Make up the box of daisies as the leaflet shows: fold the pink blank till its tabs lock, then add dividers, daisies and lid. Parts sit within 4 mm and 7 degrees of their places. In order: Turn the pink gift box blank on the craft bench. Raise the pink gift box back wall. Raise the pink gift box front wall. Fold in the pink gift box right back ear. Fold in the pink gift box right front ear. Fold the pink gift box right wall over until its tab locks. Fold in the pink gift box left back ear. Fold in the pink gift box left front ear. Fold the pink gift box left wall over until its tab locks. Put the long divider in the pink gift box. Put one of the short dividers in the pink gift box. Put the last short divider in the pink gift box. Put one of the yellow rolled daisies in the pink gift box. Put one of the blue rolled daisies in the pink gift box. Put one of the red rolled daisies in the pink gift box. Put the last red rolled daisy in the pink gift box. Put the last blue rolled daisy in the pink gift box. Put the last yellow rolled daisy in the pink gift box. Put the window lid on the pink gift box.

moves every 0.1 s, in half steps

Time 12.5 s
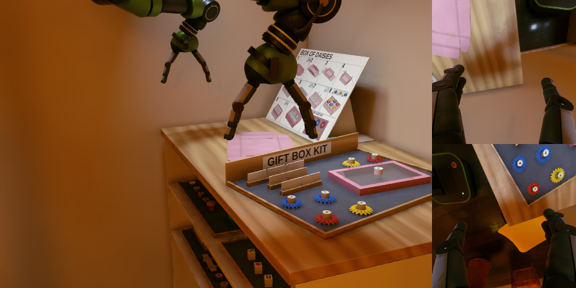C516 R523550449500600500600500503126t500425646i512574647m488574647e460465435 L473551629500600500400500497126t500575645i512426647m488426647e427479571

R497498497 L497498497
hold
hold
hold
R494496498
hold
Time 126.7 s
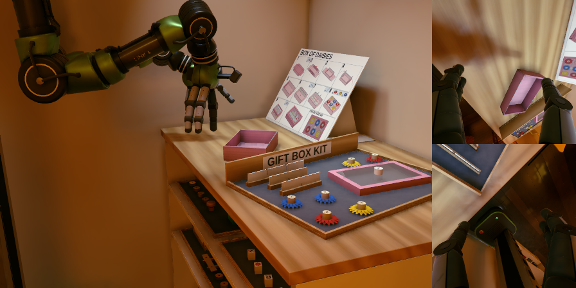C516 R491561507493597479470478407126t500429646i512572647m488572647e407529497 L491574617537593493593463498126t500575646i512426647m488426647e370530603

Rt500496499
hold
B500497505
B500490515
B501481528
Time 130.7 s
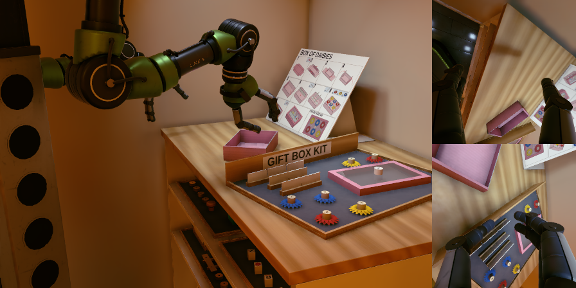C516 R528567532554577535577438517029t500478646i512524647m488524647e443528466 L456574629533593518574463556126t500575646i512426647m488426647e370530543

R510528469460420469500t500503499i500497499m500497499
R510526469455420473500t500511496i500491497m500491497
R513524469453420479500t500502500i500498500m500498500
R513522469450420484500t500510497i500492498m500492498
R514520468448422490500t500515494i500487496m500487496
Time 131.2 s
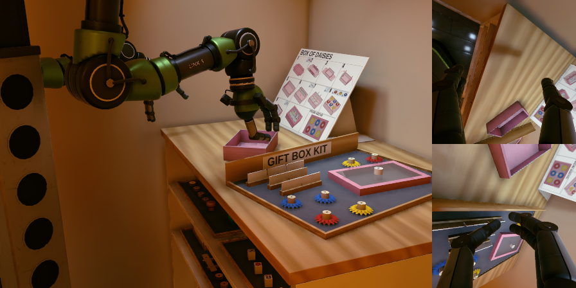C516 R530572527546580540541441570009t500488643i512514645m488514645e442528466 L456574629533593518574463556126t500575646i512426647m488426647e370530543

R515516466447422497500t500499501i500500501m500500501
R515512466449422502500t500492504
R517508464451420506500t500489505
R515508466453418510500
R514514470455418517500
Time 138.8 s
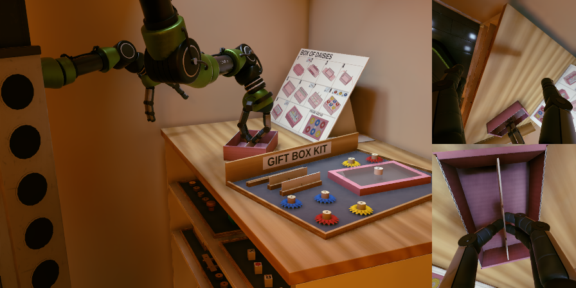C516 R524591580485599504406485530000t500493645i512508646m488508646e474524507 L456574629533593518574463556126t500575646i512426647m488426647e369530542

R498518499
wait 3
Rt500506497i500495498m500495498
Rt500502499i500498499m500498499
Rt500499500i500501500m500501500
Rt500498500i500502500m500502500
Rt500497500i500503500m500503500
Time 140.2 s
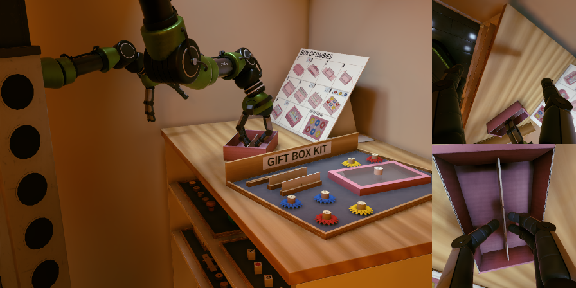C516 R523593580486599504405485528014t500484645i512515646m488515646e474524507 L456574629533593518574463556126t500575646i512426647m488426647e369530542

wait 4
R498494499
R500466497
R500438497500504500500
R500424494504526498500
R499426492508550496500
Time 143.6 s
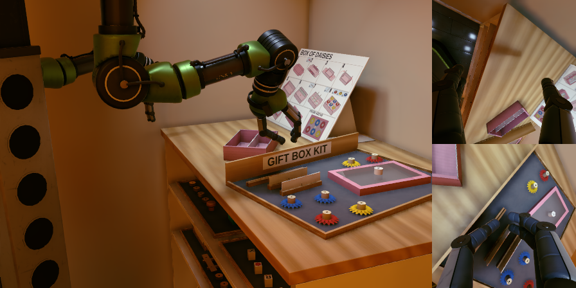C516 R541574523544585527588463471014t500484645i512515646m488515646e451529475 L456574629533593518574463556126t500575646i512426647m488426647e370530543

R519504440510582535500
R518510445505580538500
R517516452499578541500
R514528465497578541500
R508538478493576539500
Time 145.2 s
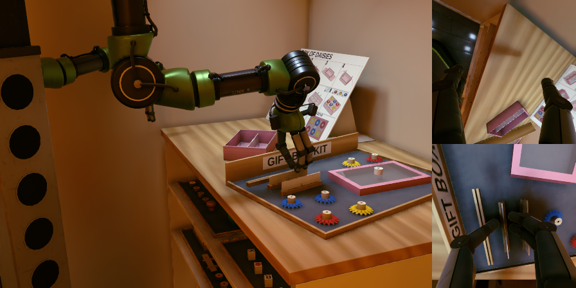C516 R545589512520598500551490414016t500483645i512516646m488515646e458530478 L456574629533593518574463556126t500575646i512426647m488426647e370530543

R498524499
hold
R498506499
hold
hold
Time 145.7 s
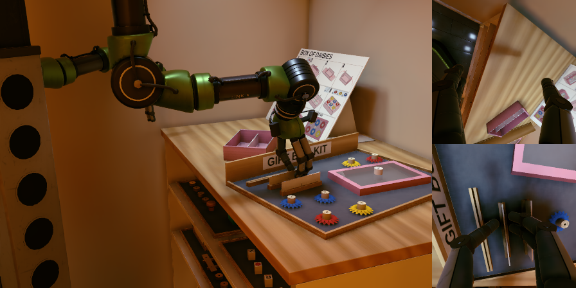C516 R545592512520598501551490414016t500483645i512516646m488516646e459530478 L456574629533593518574463556126t500575646i512426647m488426647e370530543

hold
Rt500504500i500496500m500497500
Rt500505500m500496500
Ri500496500m500496500
Rt500505500i500495500m500496500
Rt500505500m500496500
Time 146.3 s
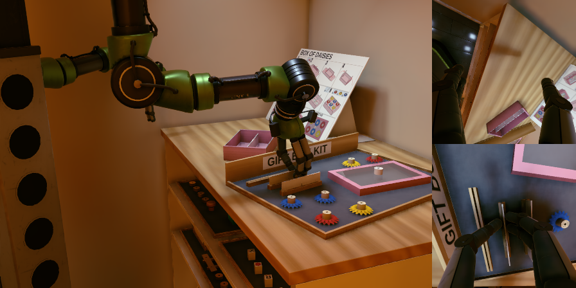C516 R545592512520598501551490414005t500489645i512510646m488511646e458530478 L456574629533593518574463556126t500575646i512426647m488426647e370530543

Rt500505500i500495500m500496500
Rt500505500i500495500m500496500
Rt500501500i500495500m500495500
Rt500502499i500499499m500499499
Rt500506497i500496498m500497498
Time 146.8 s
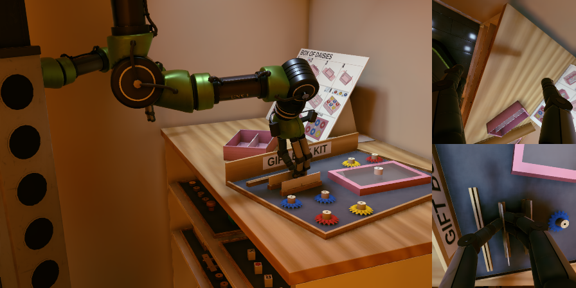C516 R545592512520598501551490414000t500491646i512507647m488508647e458530478 L456574629533593518574463556126t500575646i512426647m488426647e370530543

Rt500510495i500494497m500495497
Rt500510495i500493497m500493497
Ri500492497
hold
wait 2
R498494499
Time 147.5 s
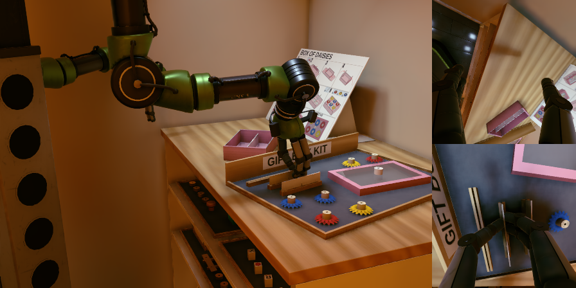C516 R545592512520598501551490414000t500493645i512507647m488508646e458530478 L456574629533593518574463556126t500575646i512426647m488426647e370530543

R498474499
R497448500
R495420512500506500500
R490406528500514500500
R480418567500524500500
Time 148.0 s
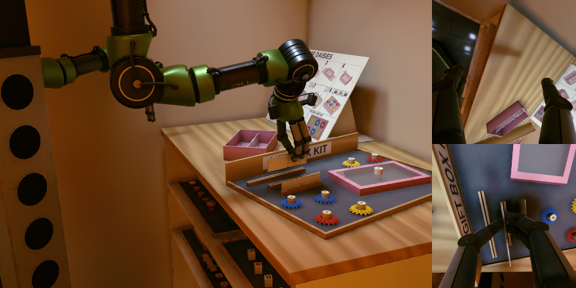C516 R544580514520598500547490412000t500493645i512507647m488508646e458530478 L456574629533593518574463556126t500575646i512426647m488426647e370530543

R468440606500530500500
R460464638500534500500
R455480653500536500500
R454490657503536500500
R453494659503536500500
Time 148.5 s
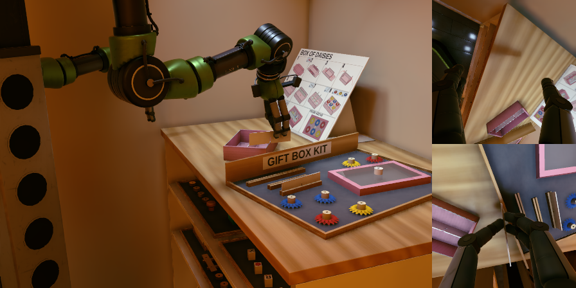C516 R537574541519598494525489404000t500493645i512507647m488508646e459530478 L456574629533593518574463556126t500575646i512426647m488426647e370530543

R451496660503536500500
R453498659503538500500
R456514646503538500500
R461532624503536500500
R473538585503526500500
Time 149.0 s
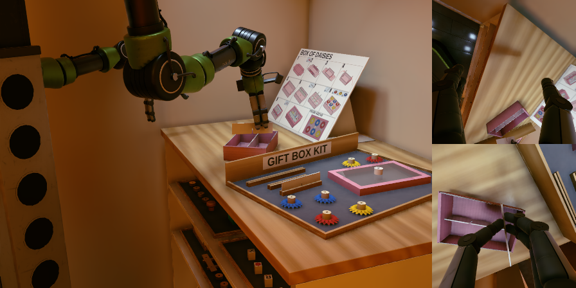C516 R528577569517598489501489401000t500493645i512507647m488508646e466529488 L456574629533593518574463556126t500575646i512426647m488426647e370530542

R484534547
R493522518
hold
hold
hold
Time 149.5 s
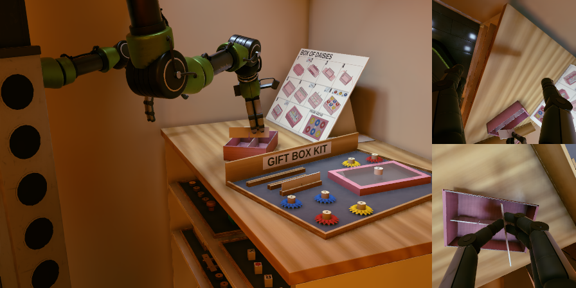C516 R527580573517598489496490401000t500493645i512507647m488508646e467528490 L456574629533593518574463556126t500575646i512426647m488426647e369530542

hold
R501512498498502499500t500508497i500492496
R503522497498508499500
R502522494498520499500
R501516493498534499500
R499508492500544500500
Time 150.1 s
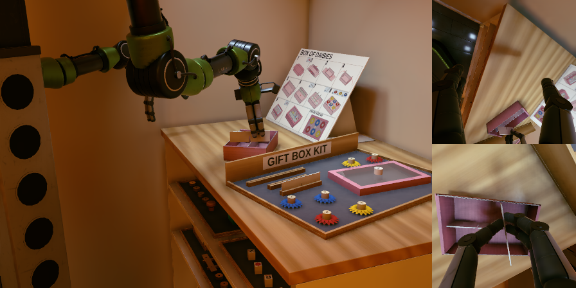C516 R527584573516598487488489401000t500493645i512507646m488508646e467528491 L456574629533593518574463556126t500575646i512426647m488426647e369530542

R498504490501546498500
R499510492501534498500
R498518493
R498526496
R497532497
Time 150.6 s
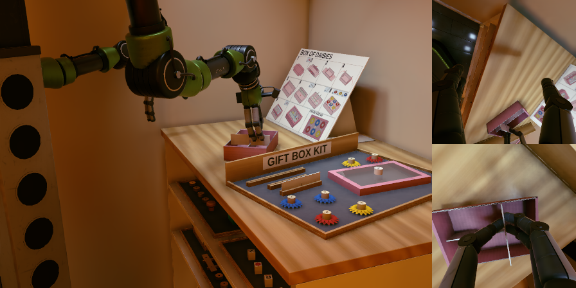C516 R527586571514598484467489406000t500493645i512507646m488508646e467528491 L456574629533593518574463556126t500575646i512426647m488426647e369530542

R498534499
R498534499
R498528499500500500500
R498520499
R498512499
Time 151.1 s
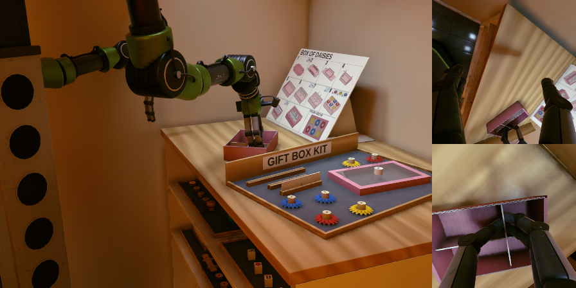C516 R527593571513598484467489406000t500493645i512507646m488508646e467528491 L456574629533593518574463556126t500575646i512426647m488426647e369530542

hold
hold
hold
Rt500506498i500494498m500495498
Rt500502499i500498499m500498499
Rt500499500i500501500m500501500
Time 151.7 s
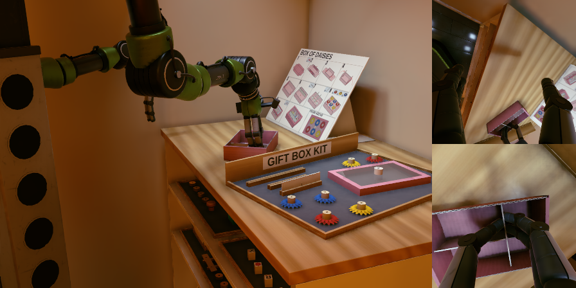C516 R527593571514598484467489406000t500492645i512507646m488508646e467528491 L456574629533593518574463556126t500575646i512426647m488426647e369530542

Rt500498500i500502500m500502500
Rt500497500i500503500m500503500
Rt500496500i500504500m500504500
Rt500493500i500506500m500506500
Rm500504500
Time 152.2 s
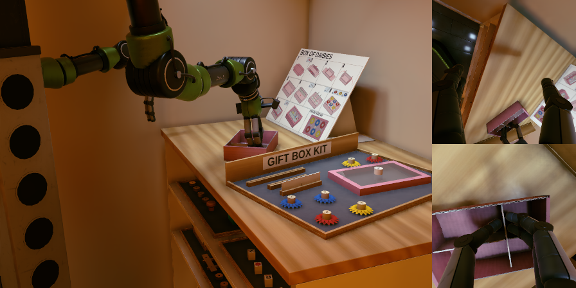C516 R527594571514598484467489406010t500486645i512513646m488514646e467528491 L456574629533593518574463556126t500575646i512426647m488426647e369530542

hold
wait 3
R500492500
R500466500
R502438494500498500500
R509418468500486500500
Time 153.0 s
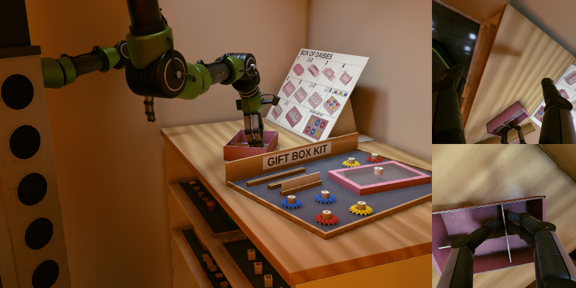C516 R527590571514598484467489406014t500484645i512515646m488515646e467528491 L456574629533593518574463556126t500575646i512426647m488426647e369530542

R518416435500472500500
R532434394500458500500
R544456364500452500500
R549476345500448500500
R551484339500446500500
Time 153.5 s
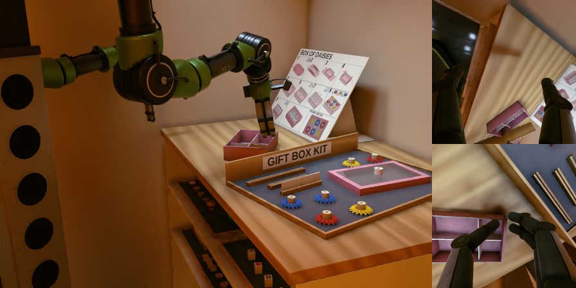C516 R534578552517598488492489401014t500484645i512515646m488515646e462530481 L456574629533593517574463556126t500575646i512426647m488426647e369530542

R553488338500446500500
R553490338500446500500
R551494337498446499500
R553498338498446499500
R549514345498446499500
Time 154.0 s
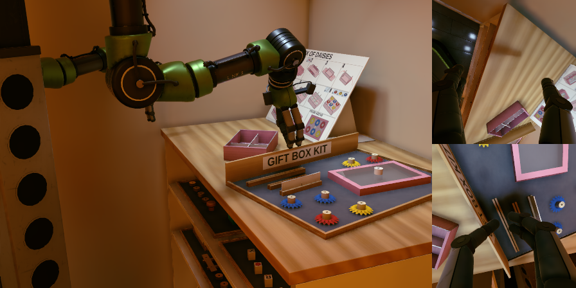C516 R545576520520598496528490405014t500484645i512515646m488515646e457530477 L456574629533593517574463556126t500575646i512426647m488426647e370530543

R545532363500448500500
R530540402499460502500
R515538445
R505526478
R499514492497496500500
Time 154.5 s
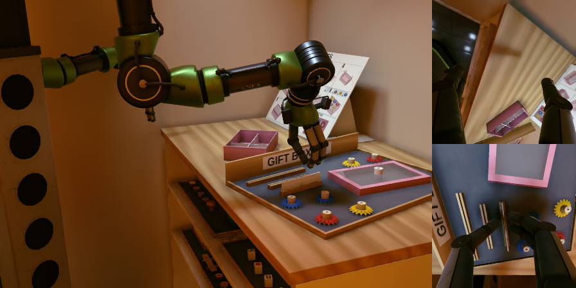C516 R551583502520598501551490414014t500484645i512515646m488515646e463530478 L456574629533593518574463556126t500575646i512426647m488426647e370530543

hold
R498500499
hold
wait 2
R498514499t500499500i500501500m500501500
R498528499
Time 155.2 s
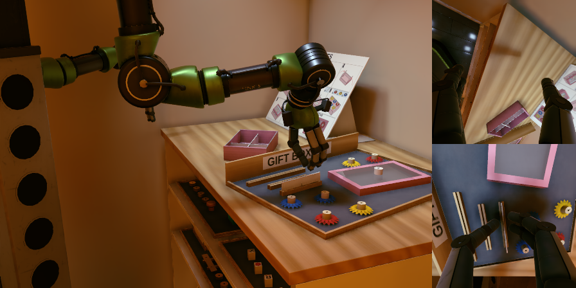C516 R551584502520598500551490415015t500483645i512515646m488515646e463530478 L456574629533593518574463556126t500575646i512426647m488426647e370530543

R498538499
R498540499
R498532499
R498524499
hold
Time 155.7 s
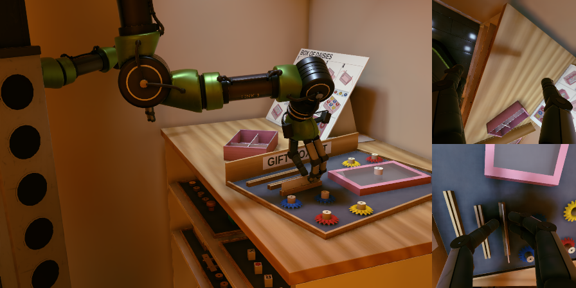C516 R551591502520598500551490415016t500483645i512516647m488516646e463530478 L456574629533593518574463556126t500575646i512426647m488426647e370530543

R498506499
hold
hold
hold
Rt500504500i500496500m500496500
Rt500505500i500495500
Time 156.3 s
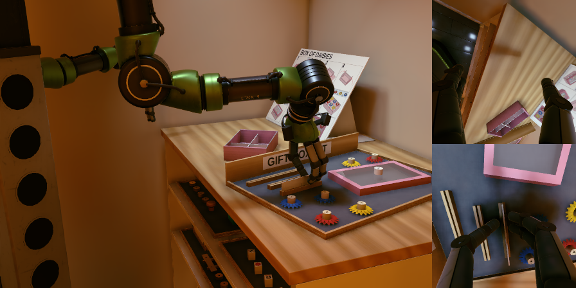C516 R551592502520598500551490415013t500484645i512514647m488514646e463530478 L456574629533593518574463556126t500575646i512426647m488426647e370530543

Rt500505500i500495500m500496500
Rt500505500i500495500m500495500
Rt500505500i500495500
Rt500505500i500495500m500495500
Rt500505500i500495500m500495500
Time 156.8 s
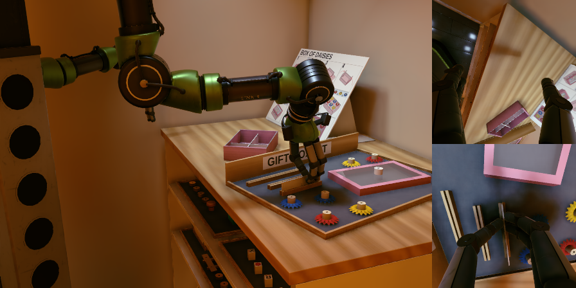C516 R551592502520598500551490415000t500491646i512508647m488508647e463530478 L456574629533593518574463556126t500575646i512426647m488426647e370530543

Rt500500499i500499500m500495500
Rt500503498i500497498m500498499
Rt500507496i500494497m500496497
R498494499t500511495i500493496m500495496
R498472499i500493497
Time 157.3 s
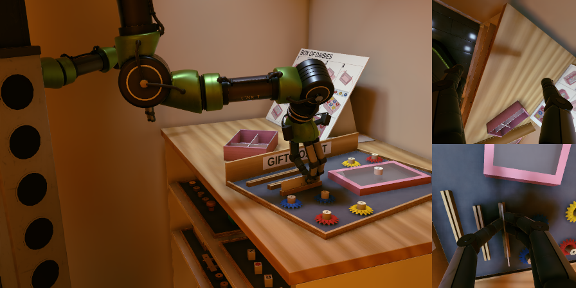C516 R551591502520598500551490415000t500492645i512507646m488507646e463530478 L456574629533593518574463556126t500575646i512426647m488426647e370530543

R497444503500502500500t500509496m500494498
R495416519500508500500
R487402544500514500500
R479418587500520500500
R469444628500526500500
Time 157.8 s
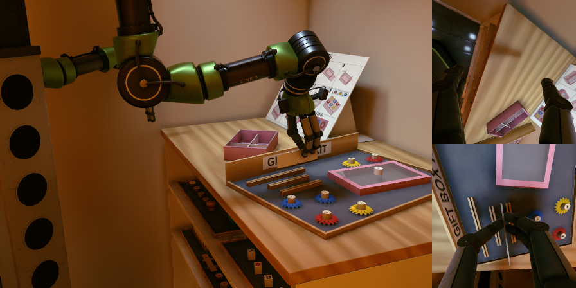C516 R549577510521598498544489411000t500493645i512507646m488507646e462530478 L456574629533593518574463556126t500575646i512426647m488426647e370530543

R463470657500528500500
R459484670503530500500
R460492675503530500500
R459496677503530500500
R460498678503530500500
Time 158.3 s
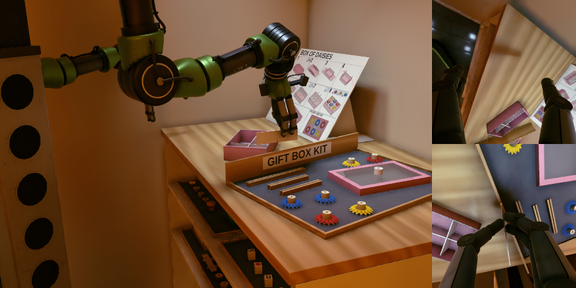C516 R542574543520598493525488404000t500493645i512507646m488507646e464530481 L456574629533593518574463556126t500575646i512426647m488426647e370530543

R459498680503530500500
R459496680503530500500
R459498677503530500500
R462510667503532500500
R466524649504530498500
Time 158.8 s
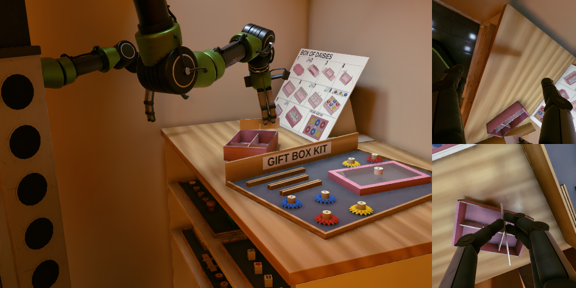C516 R534575577517598489505488401000t500493645i512507646m488507646e472527495 L456574629533593518574463556126t500575646i512426647m488426647e369530542

R475534604503522497500
R485536558501514498500
R492528522
hold
hold
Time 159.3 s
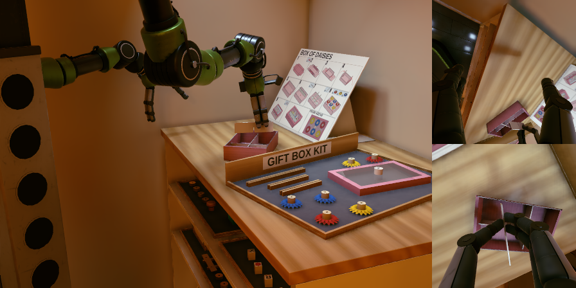C516 R531580587517598488496489401000t500493645i512507646m488507646e475525503 L456574629533593518574463556126t500575646i512426647m488426647e369530542

R500500497503500500500
hold
hold
R500512500
R500522500500506500500t500508497m500493497
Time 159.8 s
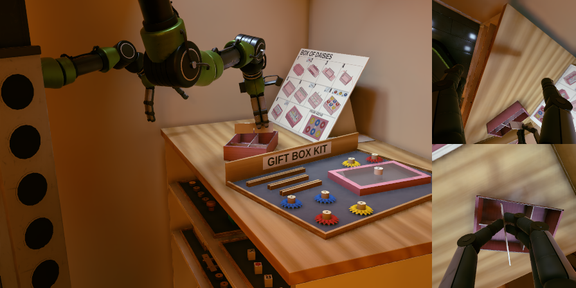C516 R531581587517598489496490401000t500493645i512507646m488507646e475525503 L456574629533593518574463556126t500575646i512426647m488426647e369530542

R500524497500518500500
R500516494500532500500
R499508492501542498500
R499504489501546498500
R498510490501536498500
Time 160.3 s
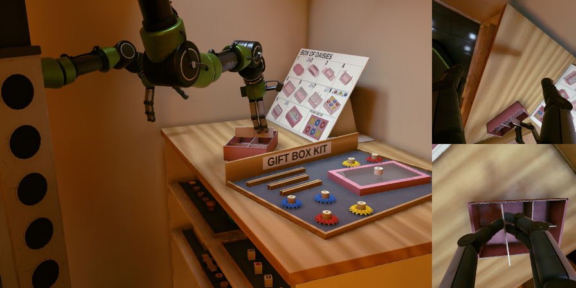C516 R532584586514598486474490404000t500493645i512507646m488507646e474525503 L456574629533593518574463556126t500575646i512426647m488426647e369530542

R498518493
R498526496
R498532499
R500532500
R498532499
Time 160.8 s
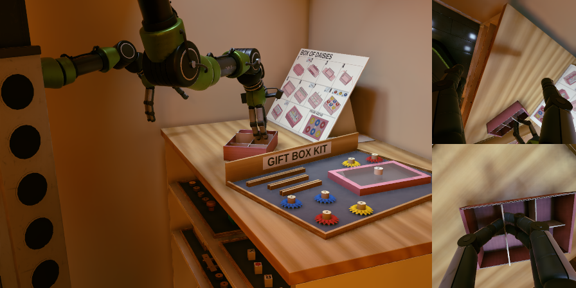C516 R531590586514598485468490406000t500493645i512507646m488507646e474525503 L456574629533593518574463556126t500575646i512426647m488426647e369530542

R498528499
R498522499
hold
hold
R500502497
hold
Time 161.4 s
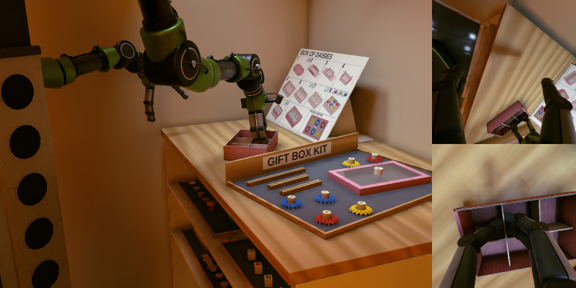C516 R531593586514598485468490406000t500493645i512507646m488507646e474525504 L456574629533593518574463556126t500575646i512426647m488426647e369530542

hold
R500502497499500502500t500504498i500496498m500496498
Rt500499500i500499500m500499500
Rt500498500i500502500m500502500
Rt500497500i500503500m500503500
R498500499t500497500i500504500m500504500
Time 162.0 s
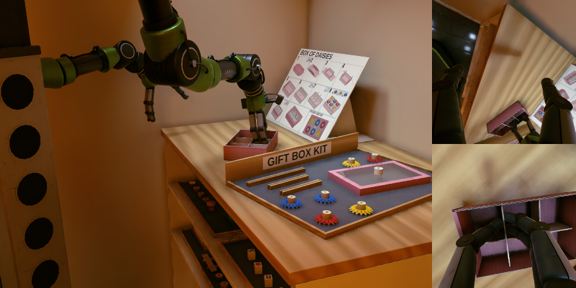C516 R531593586513598485468490406002t500490645i512509646m488509646e474525504 L456574629533593518574463556126t500575646i512426647m488426647e369530542

Rt500494500i500506500m500506500
hold
Ri500504500
hold
Rt500499500
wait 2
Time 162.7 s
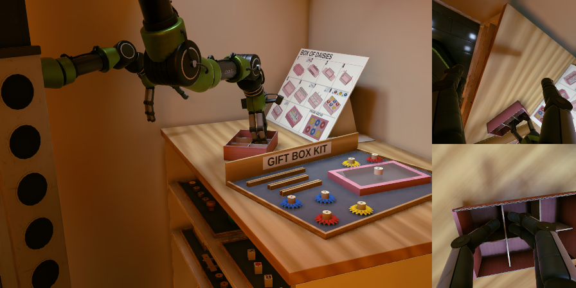C516 R531593586513598485468490406014t500484645i512515646m488515646e474525504 L456574629533593518574463556126t500575646i512426647m488426647e369530542

R500480497
R500448497
R500416497
R498398499
R498410499
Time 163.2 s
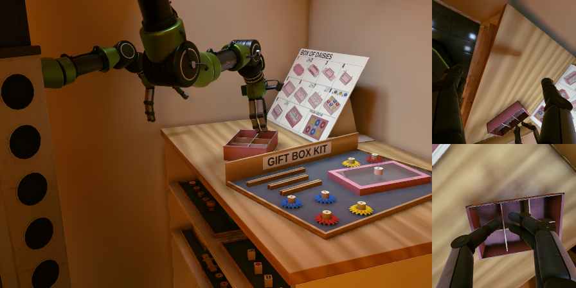C516 R531581586513598485468490406014t500484645i512515646m488515646e474525503 L456574629533593518574463556126t500575646i512426647m488426647e369530542

R498440499
hold
hold
hold
hold
Rt500509500i500511500m500511500
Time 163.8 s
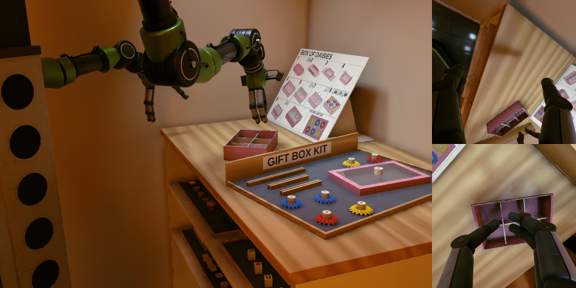C516 R531576586513598485468490406014t500484645i512515646m488515646e474525504 L456574629533593518574463556126t500575646i512426647m488426647e369530542

Rt500520492i500513501m500514501
Rt500523488i500518503m500518503
Rt500522486i500518502m500518502
Rt500520484i500518501m500518501
Rt500518483i500519500m500519500
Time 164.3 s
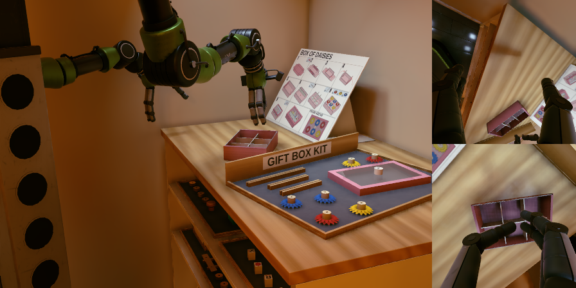C516 R531576586513598485468490406008t500513630i512538649m488538649e474525504 L456574629533593518574463556126t500575646i512426647m488426647e369530542

Rt500514485i500519499m500519499
Ri500519498m500518498
Ri500519496
Ri500519495
Ri500517495m500503499
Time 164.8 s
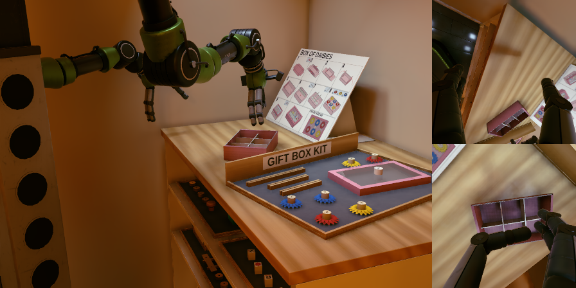C516 R531576586513598485468490406020t500527616i512567646m488561647e474525504 L456574629533593518574463556126t500575646i512426647m488426647e369530542

Ri500513496
Ri500510497
Ri500508497
R500494494i500504498
R507468480506498500500i500504498
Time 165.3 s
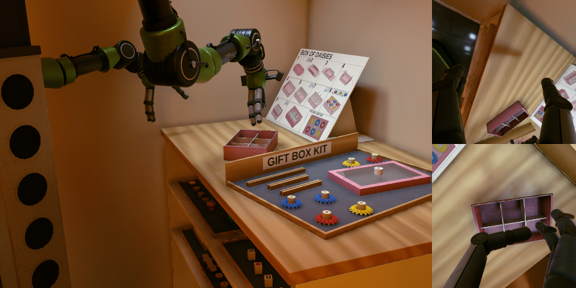C516 R531576586513598485468490406029t500527615i512583641m488562647e474525503 L456574629533593518574463556126t500575646i512426647m488426647e369530542

R517446454508496499500
R534446416513494500500
R548464381514492502500
R557486355516492503500i500501500
R562498346517492501500
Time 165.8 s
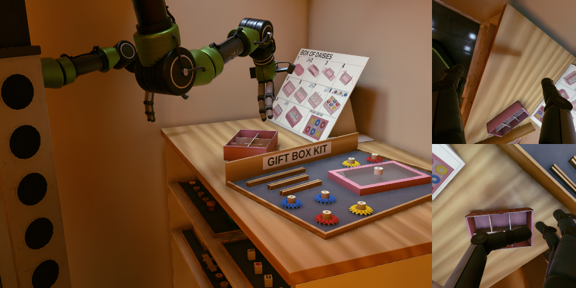C516 R538568570513599493472497404030t500527615i512586640m488562647e471528492 L456574629533593517574463556126t500575646i512426647m488426647e369530542

R562502343517492501500i500502500
R563504344517492501500i500502499
R563506344517492501500i500503498
R563506344517492501500i500504498
R562506343517492501500i500502499
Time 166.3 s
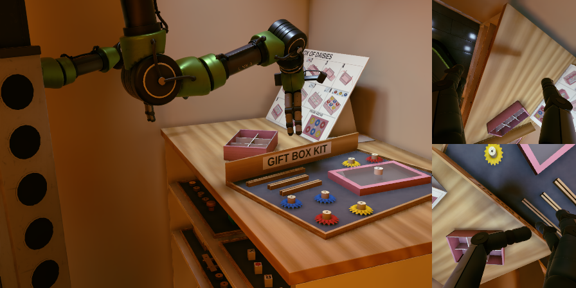C516 R552570540511599506477509403032t500527615i512590638m488562647e465529481 L456574629533593517574463556126t500575646i512426647m488426647e370530542

R562506343519492503500i500502499
R562508343517492504500i500502499
R564508343516492503500
R564508343516490503500i500502499
R563512344516490503500i500502499
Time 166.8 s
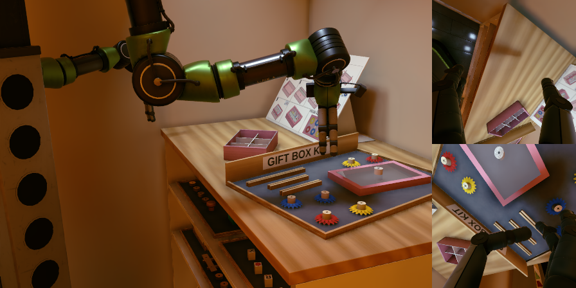C516 R565571510508598519482520404034t500527615i512593636m488562647e471529478 L456574629533593517574463556126t500575646i512426647m488426647e370530543

R558528353517492504500i500501499
R550544369516492503500
R532548409512494502500
R516538450
R505524481
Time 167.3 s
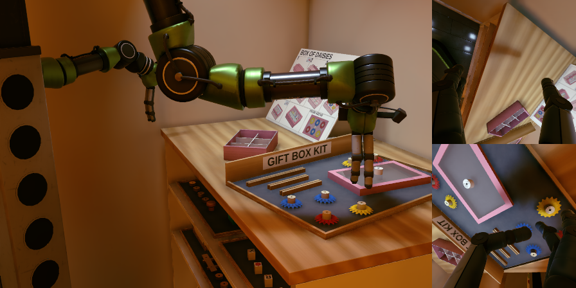C516 R574579487505595529487530405034t500527615i512594635m488562647e485526472 L456574629533593518574463556126t500575646i512426647m488426647e370530543

R500510494500500500500
hold
hold
hold
R498514499
